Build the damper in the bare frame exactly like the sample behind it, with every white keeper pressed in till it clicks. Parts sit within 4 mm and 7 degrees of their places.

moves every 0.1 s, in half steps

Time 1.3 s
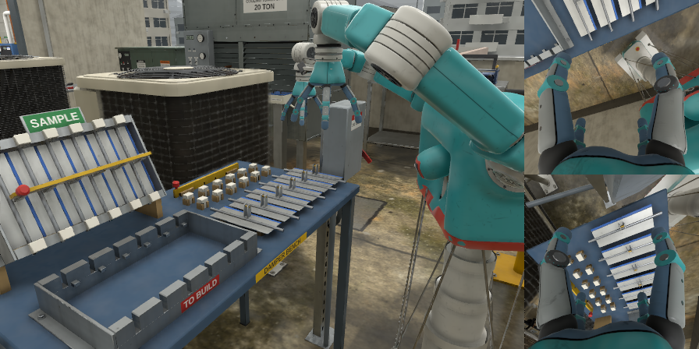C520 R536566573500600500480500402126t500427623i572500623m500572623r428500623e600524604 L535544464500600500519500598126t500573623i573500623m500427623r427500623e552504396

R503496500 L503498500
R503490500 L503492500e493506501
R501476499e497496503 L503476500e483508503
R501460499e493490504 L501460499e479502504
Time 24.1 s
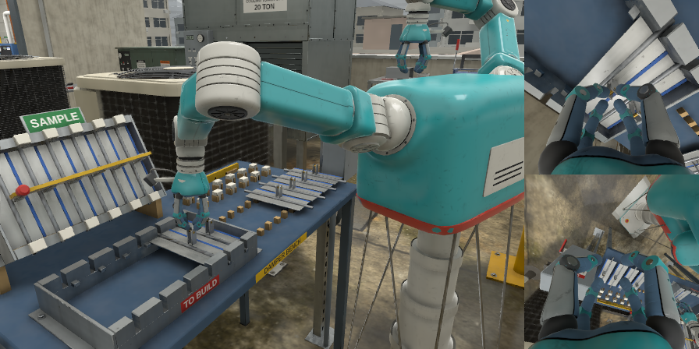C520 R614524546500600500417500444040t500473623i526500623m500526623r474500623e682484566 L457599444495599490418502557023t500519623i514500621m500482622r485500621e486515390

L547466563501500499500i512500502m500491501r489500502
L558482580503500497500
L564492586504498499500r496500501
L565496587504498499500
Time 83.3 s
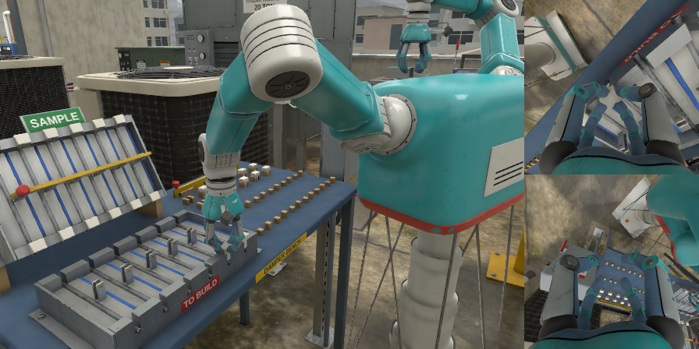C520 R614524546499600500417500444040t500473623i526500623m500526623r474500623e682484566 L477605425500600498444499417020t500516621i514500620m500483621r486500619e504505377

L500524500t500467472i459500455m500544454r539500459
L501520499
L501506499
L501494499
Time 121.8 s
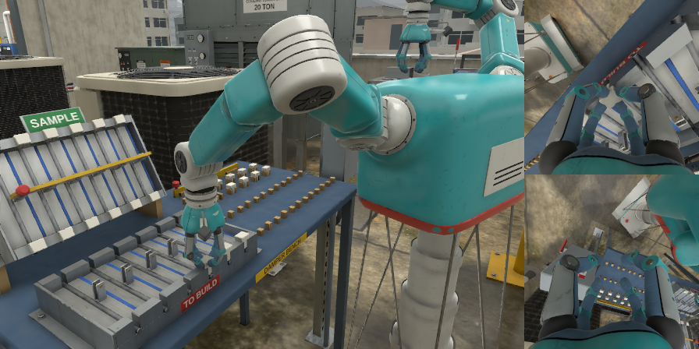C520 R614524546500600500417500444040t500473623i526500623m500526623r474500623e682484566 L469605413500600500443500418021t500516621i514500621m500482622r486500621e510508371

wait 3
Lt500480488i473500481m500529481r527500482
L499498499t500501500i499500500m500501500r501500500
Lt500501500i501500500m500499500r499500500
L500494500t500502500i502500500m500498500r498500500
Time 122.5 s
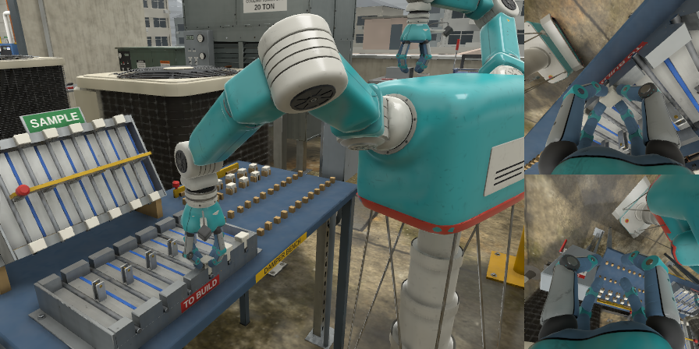C520 R614524546500600500417500444040t500473623i526500623m500526623r474500623e682484566 L469604413499600500443500418025t500518622i516500622m500480623r484500622e510508371

L500474500t500503499i502500499m500498499r498500499
L499456507t500508500i509500500m500493500r491500500
L497452537t500517501i519500501m500485500r482500501
L492462571m500486501r483500502
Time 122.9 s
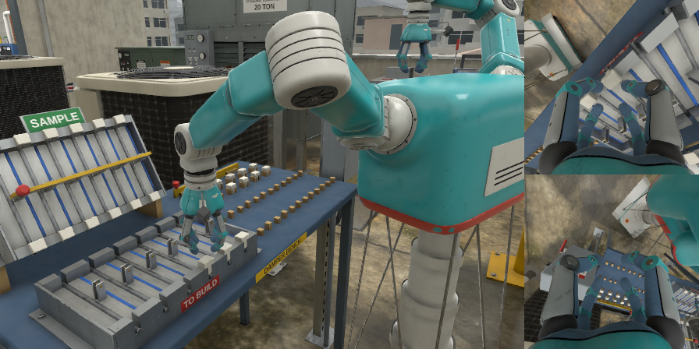C520 R614523546500600500417500444040t500473623i526500623m500526623r474500623e682484566 L468596418499600500443499418047t500530622i528500622m500470623r472500622e511507370

L488480592i512500501r488500501
L485492600t500504501
L486496602
L486498602
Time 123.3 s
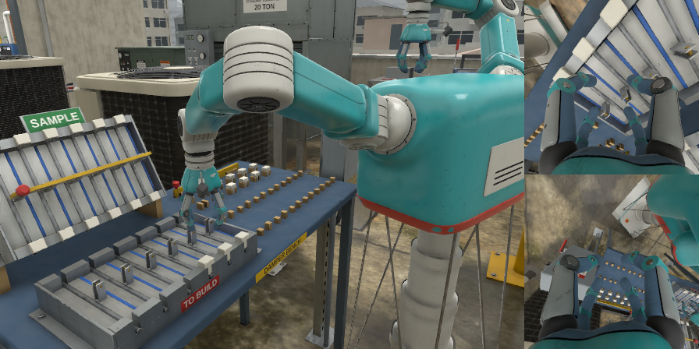C520 R614524546500600500417500444040t500473623i526500623m500526623r474500623e682484566 L465595437499600500443499418059t500537623i536500623m500464623r464500623e497511380

L486498602i501500500r499500500
L488498603
L488498603501500499500
L486498602
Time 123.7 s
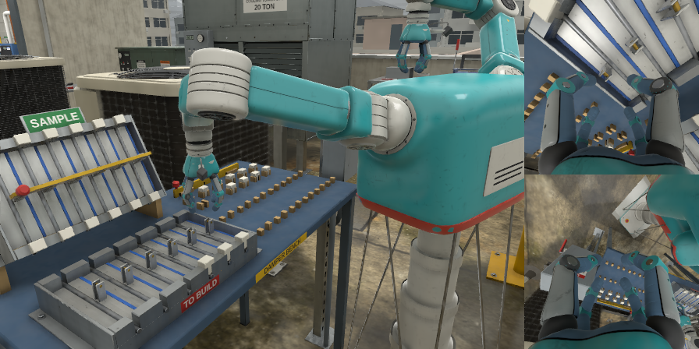C520 R614524546500600500417500444040t500473623i526500623m500526623r474500623e682484566 L462595460500600500443500418060t500537623i536500623m500464623r464500623e482517395

L486498602500500500500
L486498602e459520592
L486496602
L488494603
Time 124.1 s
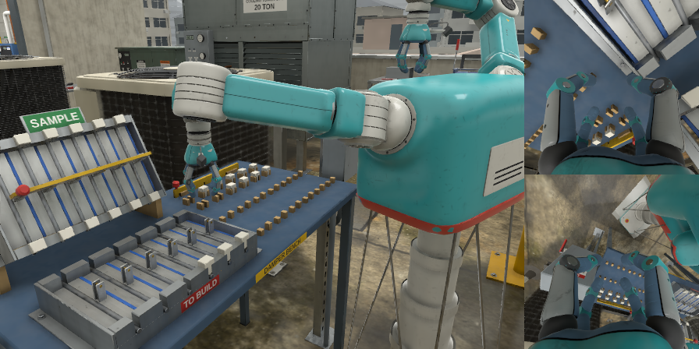C520 R614524546500600500417500444040t500473623i526500623m500526623r474500623e682484566 L458595483500600500443500418060t500537623i536500623m500464623r464500623e473522415

L486498602
L486498602
L486498602
L486496602
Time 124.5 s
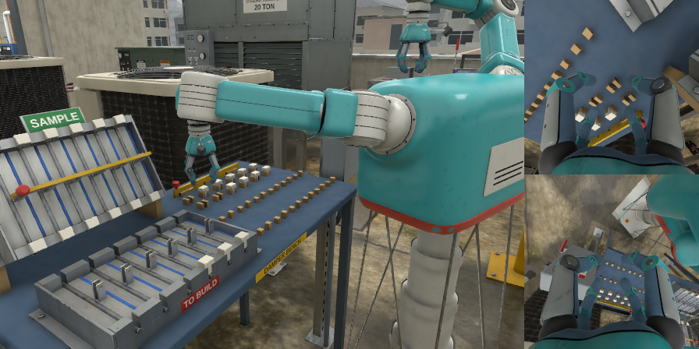C520 R614524546500600500417500444040t500473623i526500623m500526623r474500623e682484566 L455595509500600499443499418060t500537623i536500623m500464623r464500623e470527437

L486496602
L486500602501500499500
L486508599
L488520592
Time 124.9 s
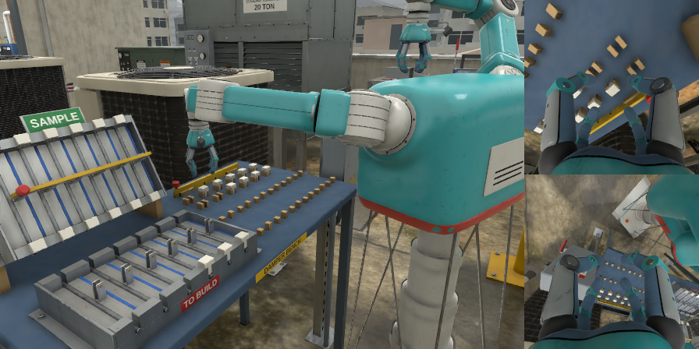C520 R614524546500600500417500444040t500473623i526500623m500526623r474500623e682484566 L452597531501600500443500418060t500537623i536500623m500464623r464500623e474533461

L490548561
L496572527
L497566506
L499544501
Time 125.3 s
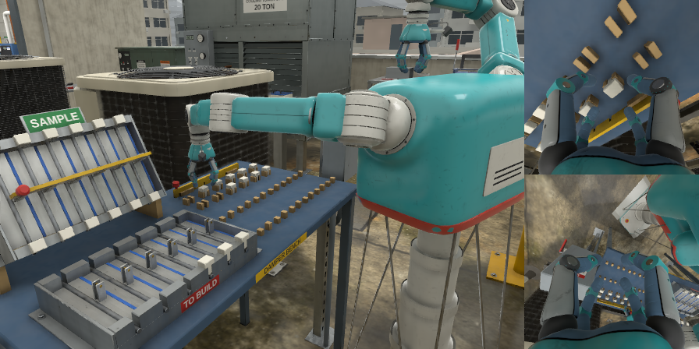C520 R614524546500600500417500444040t500473623i526500623m500526623r474500623e682484566 L451610537501600500443500418060t500537623i536500623m500464623r464500623e480542473

L500520500
L501506499
hold
L500496497
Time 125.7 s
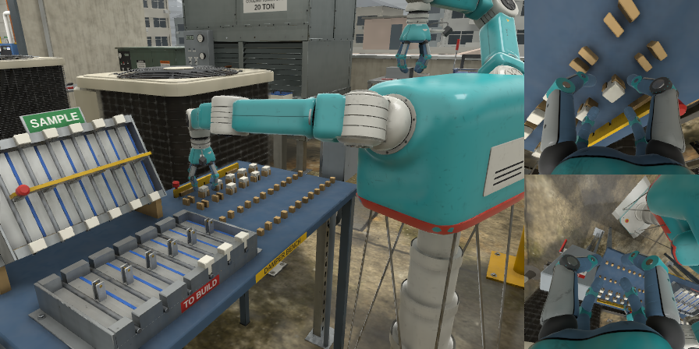C520 R614524546500600500417500444040t500473623i526500623m500526623r474500623e682484566 L451612538501600500443500418060t500537623i536500623m500464623r464500623e480543473

hold
hold
L501496499
L503494497
hold
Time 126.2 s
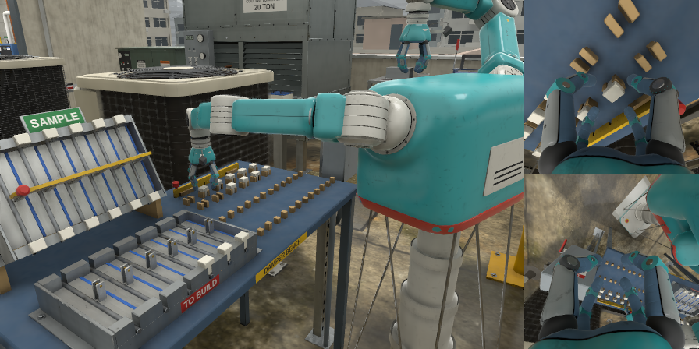C520 R614524546500600500417500444040t500473623i526500623m500526623r474500623e682484566 L451612537501600500443500418060t500537623i536500623m500464623r464500623e480543473

hold
hold
L497508497t500491500i492500500m500508500r508500500
L494516497500502500500t500488500i488500500m500512500r512500500
L496512499t500487500i488500500m500512500r512500500
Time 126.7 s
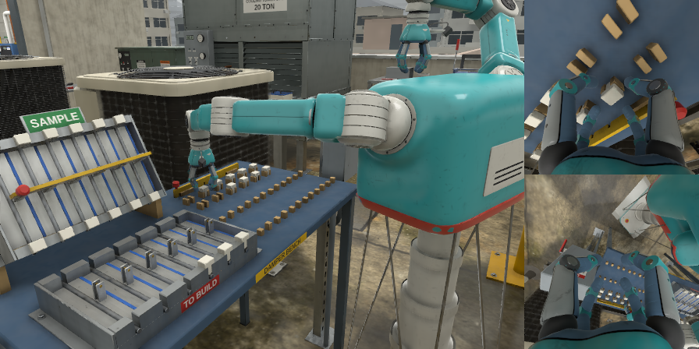C520 R614524546500600500417500444040t500473623i526500623m500526623r474500623e682484566 L450614537501600500443500418047t500530623i531500623m500469623r469500623e480544473

Lt500487500i488500500m500512500r512500500
Lt500487500i488500500m500512500r512500500
Lt500494500i488500500m500512500r512500500
L500496497t500499500i495500500m500501500r505500500
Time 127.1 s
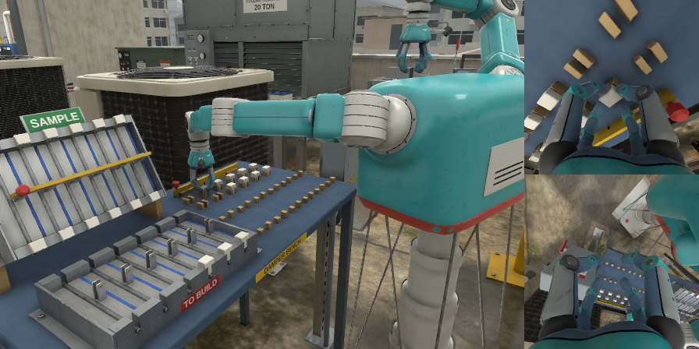C520 R614524546500600500417500444040t500473623i526500623m500526623r474500623e682484566 L450614537501600500442500418025t500517624i519500623m500479624r481500623e480545473

Lt500498499i497500500m500503499r503500500
Lt500481489i479500487m500525485r521500487
L501494499t500468478i463500469m500541467r536500469
L501472499t500463469i457500455m500547453r542500455
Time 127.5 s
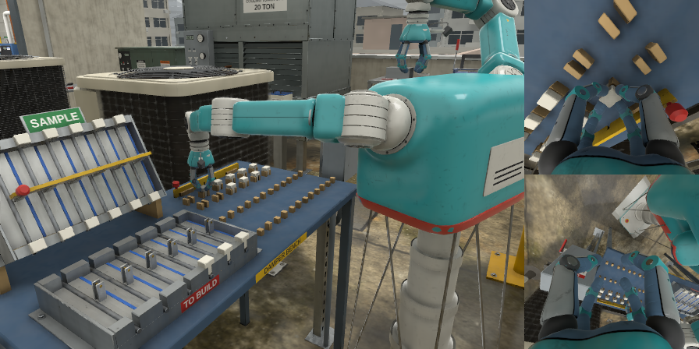C520 R614524546500600500417500444040t500473623i526500623m500526623r474500623e682484566 L450614537501600500442500418022t500516623i515500623m500481623r486500622e480544473

L501444499t500463467i457500452m500547449r542500453
L503418492t500463466i457500451m500548448r542500452
L503404477t500463466i457500450m500548447
L505418446
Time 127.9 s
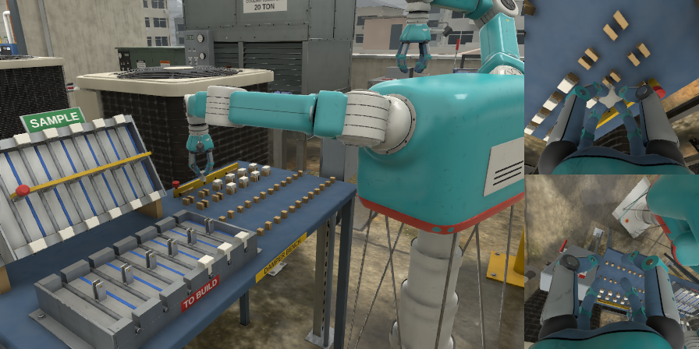C520 R614524546500600500417500444040t500473623i526500623m500526623r474500623e682484566 L450599535500600500443500418021t500515623i514500622m500481623r486500622e477535468

L510446414e463452401
L512474394e467460388
L515490388
L514498387
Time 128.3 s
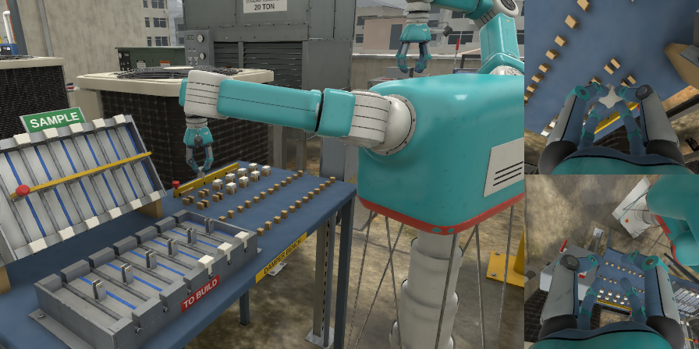C520 R614524546500600500417500444040t500473623i526500623m500526623r474500623e682484566 L452592517500600500443500418021t500515623i514500622m500481623r486500622e470527445

L512498388
L511498387
L511498387
L509498388
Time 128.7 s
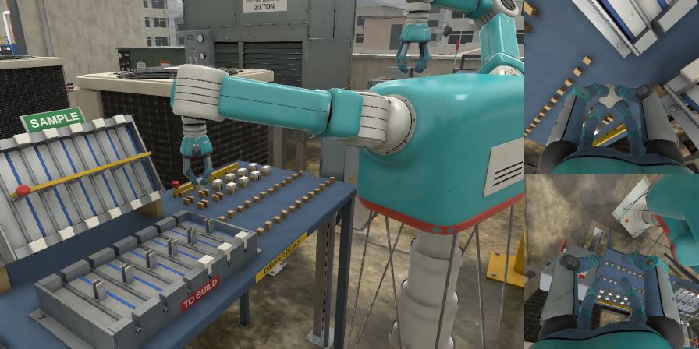C520 R614524546500600500417500444040t500473623i526500623m500526623r474500623e682484566 L454592492500600500443500418021t500515623i514500622m500481623r486500622e471523420

L509498388
L508498387
L507498388
L507498388
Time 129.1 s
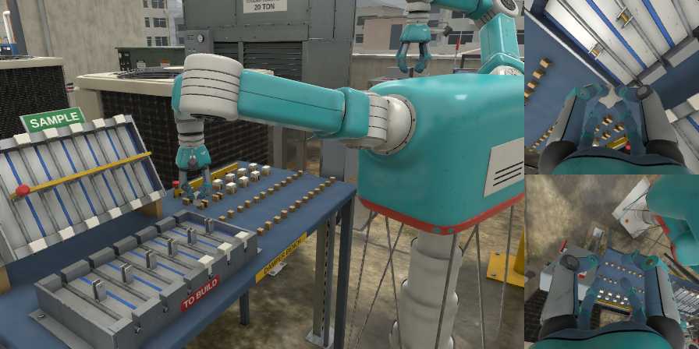C520 R614524546500600500417500444040t500473623i526500623m500526623r474500623e682484566 L457592465501600500443501418021t500515623i514500622m500481623r486500622e480518399

L505498390
L504498388
L505498387e566478430
L505498387e569482436
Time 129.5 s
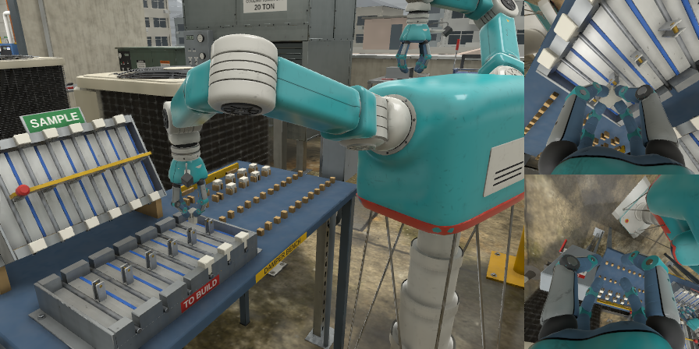C520 R614524546500600500417500444040t500473623i526500623m500526623r474500623e682484566 L457592443501600500443501418021t500515623i514500622m500481623r486500622e493512382

L505498390e569484445
L505498390499500501500e569482453
L505498390e566484459
L505502392e561488467
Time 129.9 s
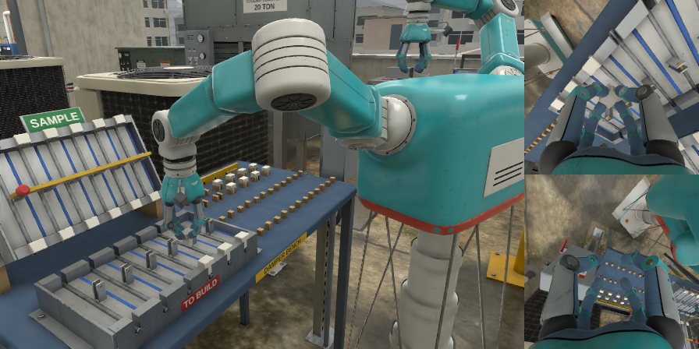C520 R614523546500600500417500444040t500473623i526500623m500526623r474500623e682484566 L459592416500600500442500418021t500515623i514500622m500481623r486500622e509509371

L504508402e549494476
L503522435e524500487
L501530470
L500520492
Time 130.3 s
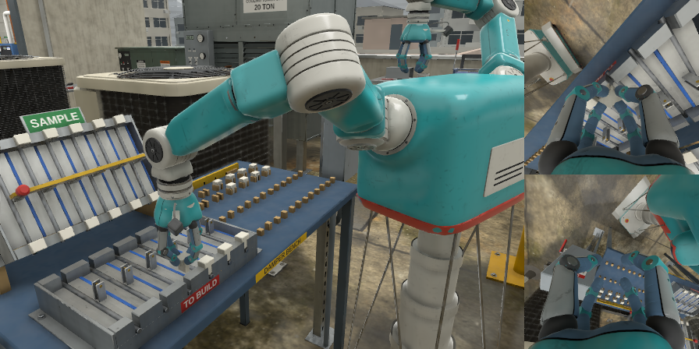C520 R614523546500600500417500444040t500473623i526500623m500526623r474500623e682484566 L460595401500600500443500418021t500515622i514500622m500481623r486500622e515508368

L500506497
hold
hold
hold
hold
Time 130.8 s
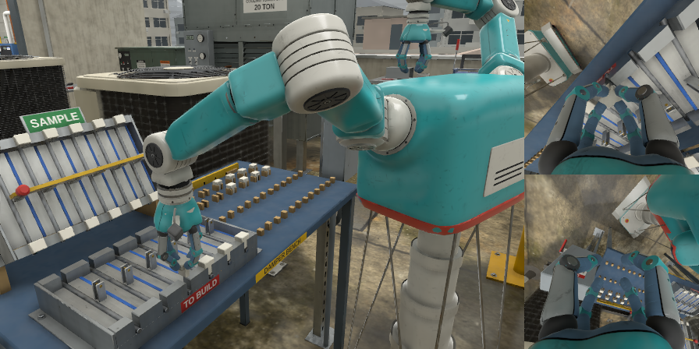C520 R614524546500600500417500444040t500473623i526500623m500526623r474500623e682484566 L460597400500600500442500418021t500515622i514500622m500481623r486500622e514508368

L501498501
L500500503
hold
hold
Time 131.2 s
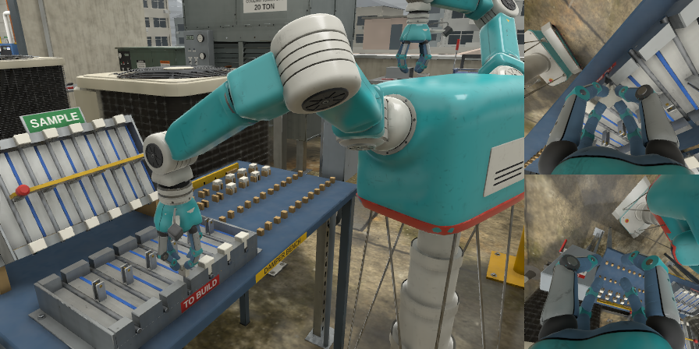C520 R614524546500600500417500444040t500473623i526500623m500526623r474500623e682484566 L460598401500600500442500418021t500515622i514500622m500481623r486500622e514508369

hold
L501504496500498500500
L501510493
L501516496
L501518499
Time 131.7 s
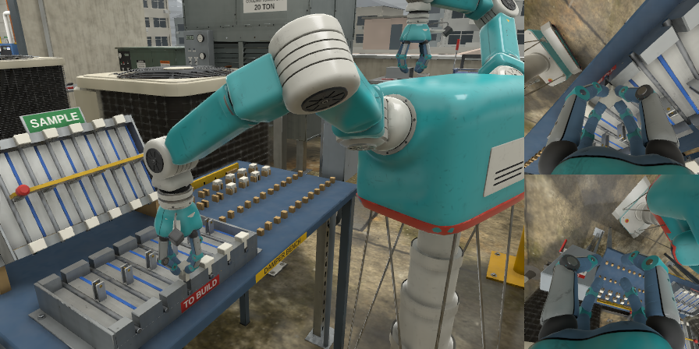C520 R614524546500600500417500444040t500473623i526500623m500526623r474500623e682484566 L460599400500600500443500418021t500515622i514500622m500481623r486500622e513508369

L500522500
L499526499
L499526499
L501524499
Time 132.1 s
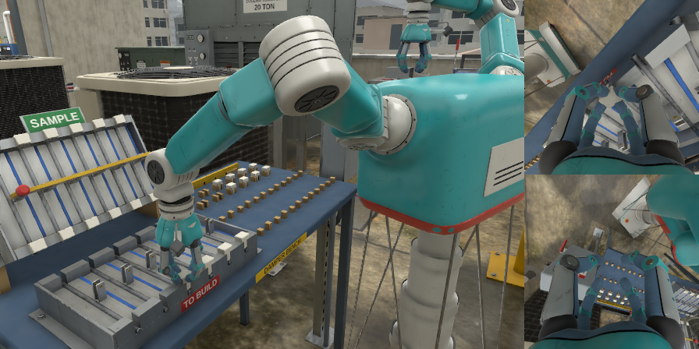C520 R614524546500600500417500444040t500473623i526500623m500526623r474500623e682484566 L460604400500600500443500418020t500515622i514500622m500481623r486500621e510509370

L501524499t500463468i457499451r542499454
L500520497t500463467m500548449r543500452
L500508497
L500494497e504504496
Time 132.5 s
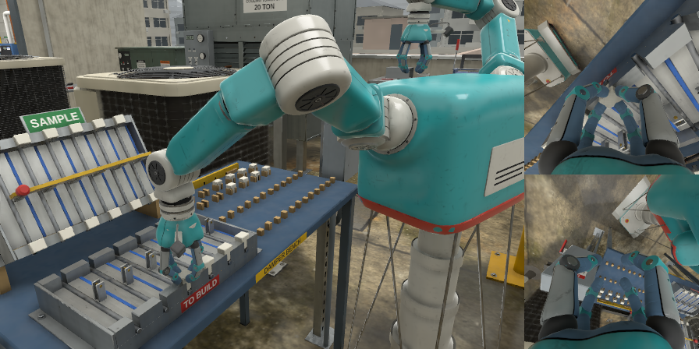C520 R615524546499600500417500444040t500473623i526500623m500526623r474500623e682484566 L460605400500600500443500418020t500515622i514500621m500481622r486500621e510509370

L500494497e504504496
Le501502499
L501494499
hold
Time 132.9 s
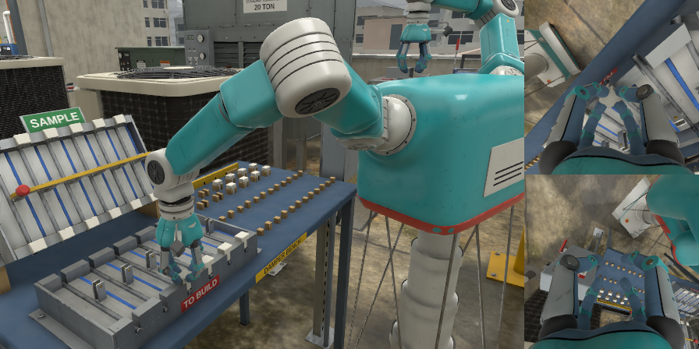C520 R614524546500600500417500444040t500473623i526500623m500526623r474500623e682484566 L460604400500600500443500418021t500515622i514500621m500481623r486500621e511509370

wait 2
L500496497t500469477i462500466m500542465r537500466
Lt500488494i484500492m500518492r516500492
Lt500501500i500500501m500500501r500500501
L501494499t500502500i501500500m500499500r499500500
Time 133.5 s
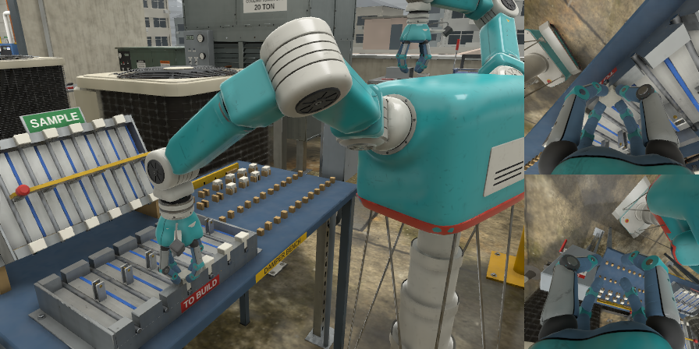C520 R614524546500600500417500444040t500473623i526500623m500526623r474500623e682484566 L460604400500600500443500418025t500517623i516500623m500479624r484500623e511509370

L500474500t500503499i502500499m500498499r498500499
L501454507t500503499i503500499m500497499r497500499
L506452542t500512500i513500500m500489499r487500500
L509466576499500499500t500517501i519500501m500484500r481500501
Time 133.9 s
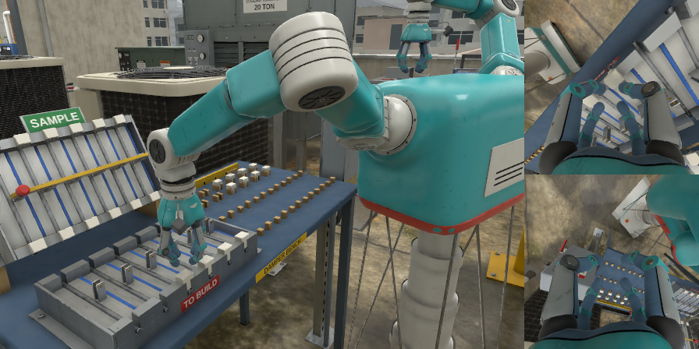C520 R614523546500600500417500444040t500473623i526500623m500526623r474500623e682484566 L460597404500600500443500418033t500522622i520500622m500476623r480500622e513508369

L509482599m500488500e459510519
L509492607i510500500m500493500
L512496607t500503500i505500500r495500500
L513498606
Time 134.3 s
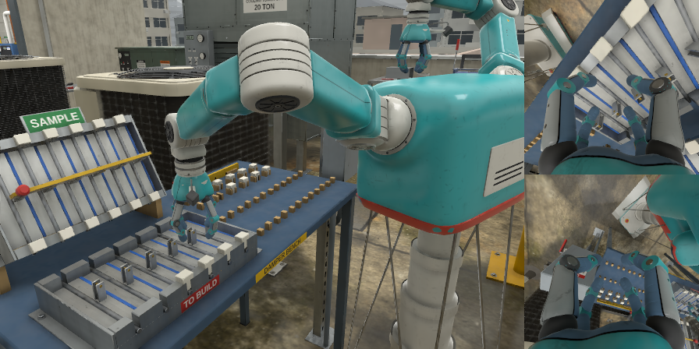C520 R614524546500600500417500444040t500473623i526500623m500526623r474500623e682484566 L463595430501600499443499418059t500536623i536500623m500464623r464500623e502510375

L510498609
L509498607
L510498606
L512498605
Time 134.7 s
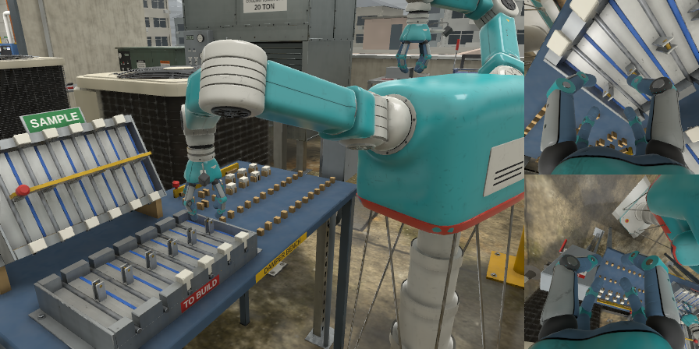C520 R614524546500600500417500444040t500473623i526500623m500526623r474500623e682484566 L465595453501600499443499418060t500537623i536500623m500464623r463500623e488514388

L512498607
L509498607
L510496606
L512496605e462518592
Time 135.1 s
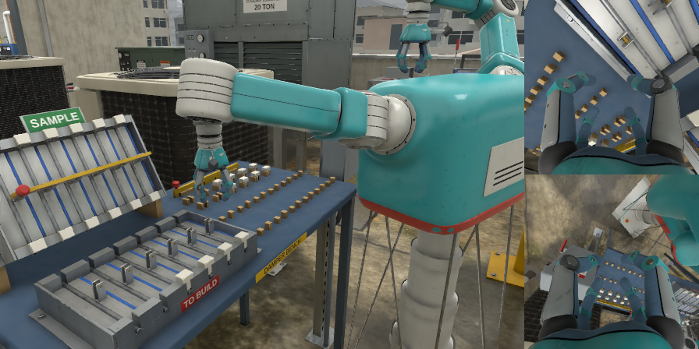C520 R614524546500600500417500444040t500473623i526500623m500526623r474500623e682484566 L466595474501600499443499418060t500537623i536500623m500464623r463500623e476520406

L512498607e469514596
L510498606
L510498606
L510496606
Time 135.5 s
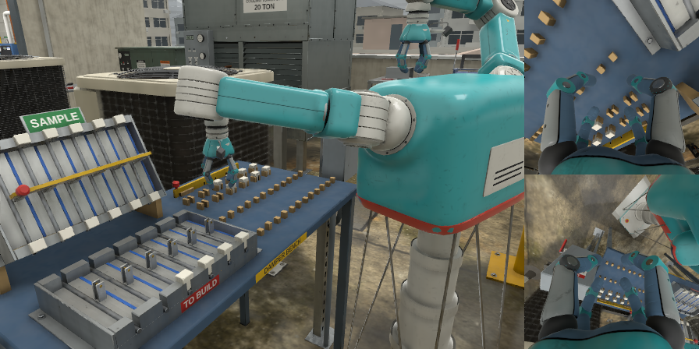C520 R614524546500600500417500444040t500473623i526500623m500526623r474500623e682484566 L469595501501600499443499418060t500537623i536500623m500464623r463500623e470524428

L513496606503502500500
L513496606
L510498606501500501500
L510500606
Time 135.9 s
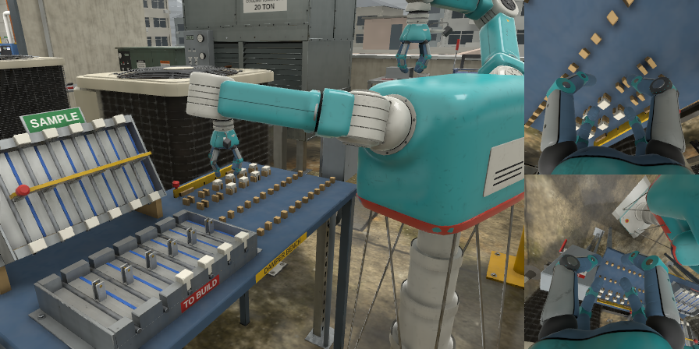C520 R614524546500600500417500444040t500473623i526500623m500526623r474500623e682484566 L471595525501600499443500418060t500537623i536500623m500464623r463500623e471528451

L512504605
L510516598
L506546568
L503572534
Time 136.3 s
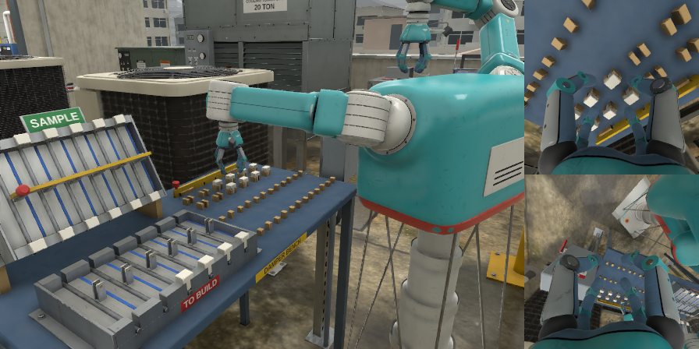C520 R614524546500600500417500444040t500473623i526500623m500526623r474500623e682484566 L473603543501600499443500418060t500537623i536500623m500464623r463500623e479534471

L500568508
L500548500
L501522499
hold
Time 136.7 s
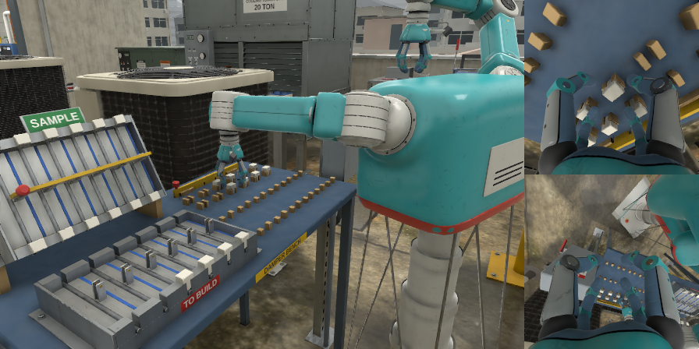C520 R614524546500600500417500444040t500473623i526500623m500526623r474500623e682484566 L473612544500600500443500418060t500537623i536500623m500464623r463500623e480541474

hold
L500498497
hold
hold
L500496497
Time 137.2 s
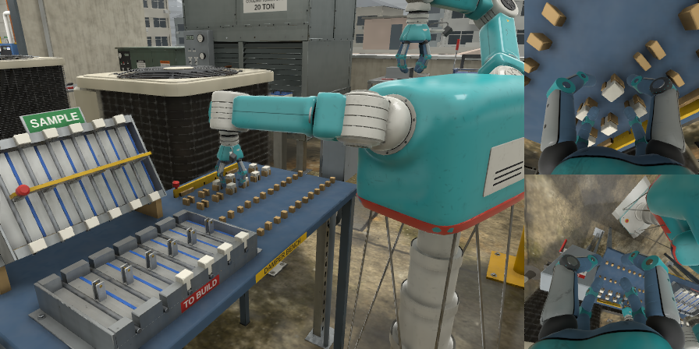C520 R614524546500600500417500444040t500473623i526500623m500526623r474500623e682484566 L473612543500600500443500418060t500537623i536500623m500464623r463500623e480541473

hold
hold
hold
L500506497t500492500i492500500m500508500r508500500
L499514496t500488500i488500500m500512500r512500500
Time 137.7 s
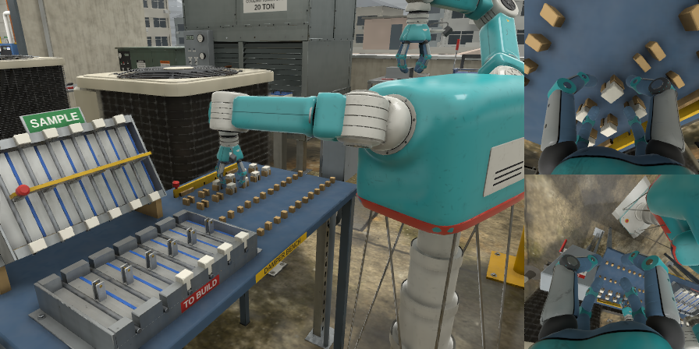C520 R614524546500600500417500444040t500473623i526500623m500526623r474500623e682484566 L472613543500600500443500418052t500532623i533500623m500467623r467500623e480541473

L499512496t500488500i488500500m500512500r512500500
Lt500488500i488500500m500512500r512500500
Lt500488500i488500500m500512500r512500500
Li490500500m500510500r510500500
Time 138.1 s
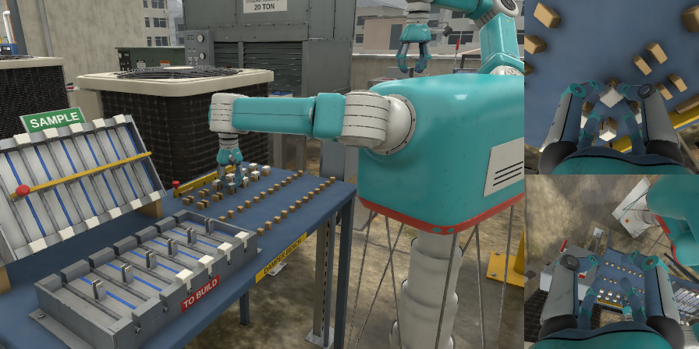C520 R614524546500600500417500444040t500473623i526500623m500526623r474500623e682484566 L472614543500600500443500418025t500518624i519500624m500480624r481500624e480542473

Lt500490495i484500493m500516493r516500493
Lt500476483i468500476m500535474r532500476
Lt500466469i459500456m500545451r541500455
L501494499t500465468i460500454m500545449r541500453
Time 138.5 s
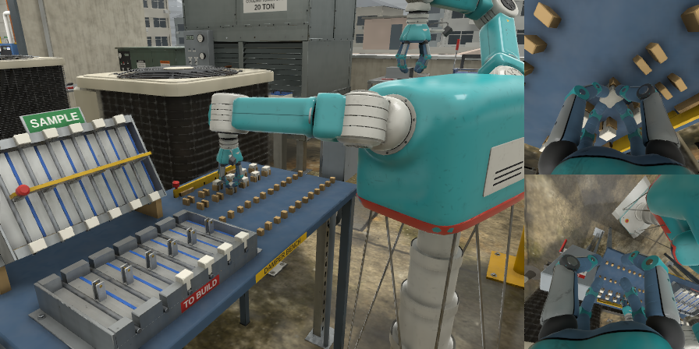C520 R614524546500600500417500444040t500473623i526500623m500526623r474500623e682484566 L472614543500600500443500418021t500516622i514500621m500482623r485500621e480542473

L501472499i460500456r541500455
L500446497t500466470r540500456
L500420492i460500457
L498408479
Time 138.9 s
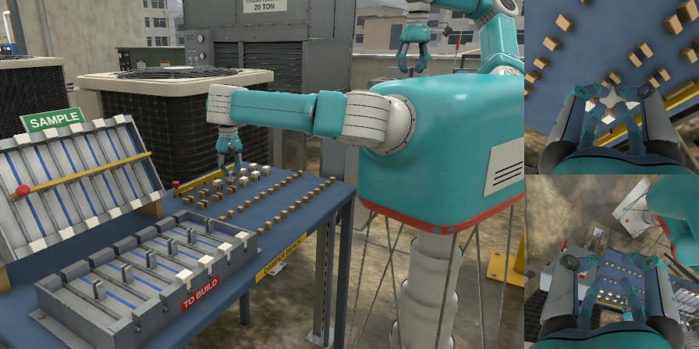C520 R614524546500600500417500444040t500473623i526500623m500526623r474500623e682484566 L472604542500600500443500418021t500516622i514500621m500482623r486500621e479537471

L494420449
L490444419e469456421
L487470400
L485490393
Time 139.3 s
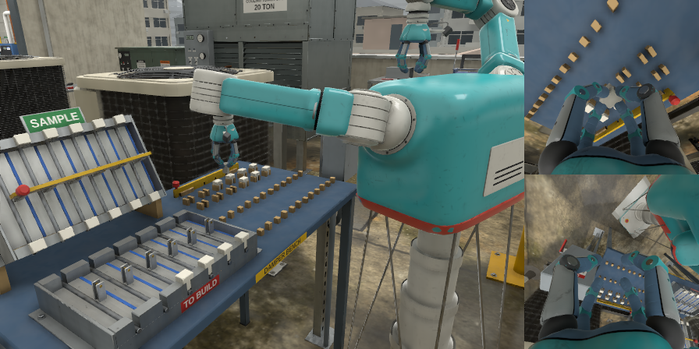C520 R614524546500600500417500444040t500473623i526500623m500526623r474500623e682484566 L470592524500600500443500418021t500516622i514500621m500482623r486500621e473527455

L485500390
L485498393
L485498393
L485496393
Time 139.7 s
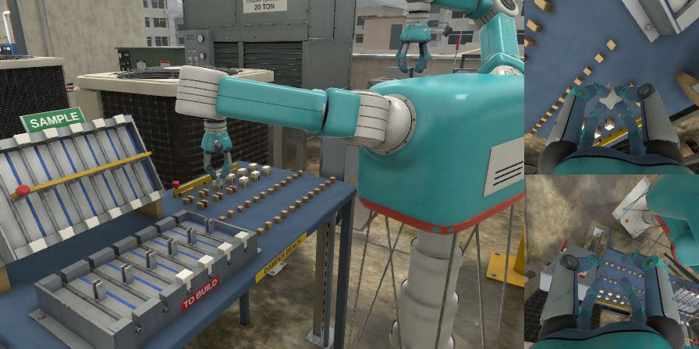C520 R614524546500600500417500444040t500473623i526500623m500526623r474500623e682484566 L467592503500600500443500418021t500516622i514500621m500482623r486500621e470524432

L487498391
L487498391
L485498393i460500458m500545449r540500457
L484498391
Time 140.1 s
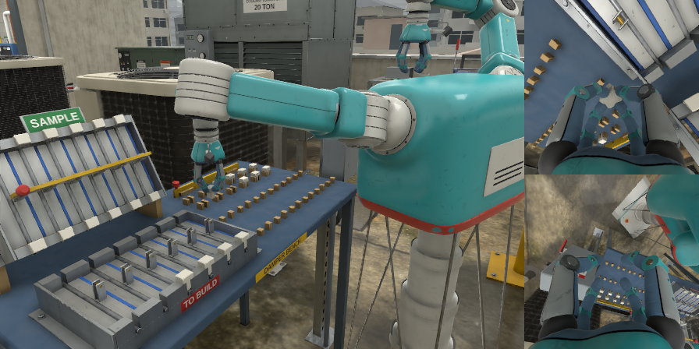C520 R614524546500600500417500444040t500473623i526500623m500526623r474500623e682484566 L463592476500600500443500418021t500516622i514500621m500482623r486500621e474520410

L484498391
L485498393
L485498393
L485498393
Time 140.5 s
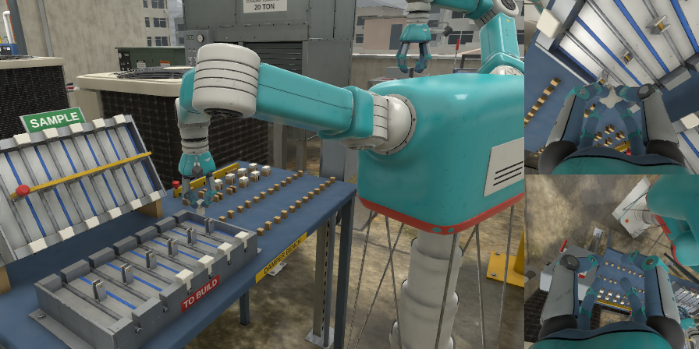C520 R614524546500600500417500444040t500473623i526500623m500526623r474500623e682484566 L460592453500600500443500418021t500516622i514500621m500482623r486500621e485515391

L485498393e558480436
L485498393e559486440
L485498393
L484498391
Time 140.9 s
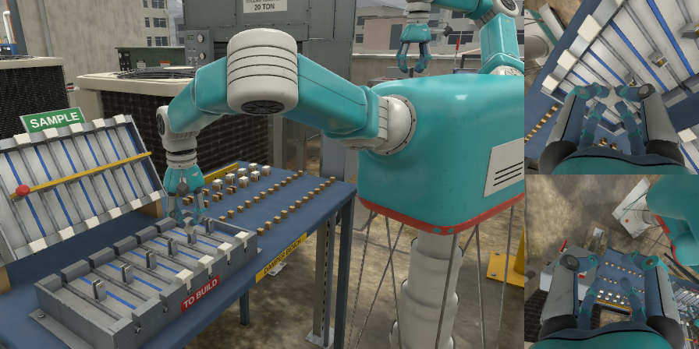C520 R614524546500600500417500444040t500473623i526500623m500526623r474500623e682484566 L457592429501600500443500418021t500516622i514500621m500482623r486500621e498511378

L484498391i461500459m500545448
L485498393
L484498394e545496472
L484498394e539502474
